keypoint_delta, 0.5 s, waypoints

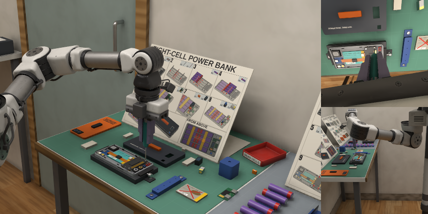R -23 516 1024, 0 100 0, 84 0 -55, 14. Base. Camera 1466, 1 38 92, 100 -3 0

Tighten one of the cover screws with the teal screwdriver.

R500499500513500494487500506 B499500500
